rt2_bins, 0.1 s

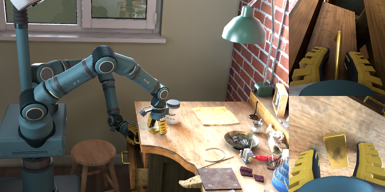R 620 -110 162, -1 0 -100, -49 87 0, 63. L 542 19 41, 50 -86 -8, -14 0 -99, 29. Camera 272 -1744 1075, 15 90 -41, 99 -15 5

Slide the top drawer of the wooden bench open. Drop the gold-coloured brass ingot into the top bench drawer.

0 128 128 128 128 128 128 74 128 128 128 128 128 128 172
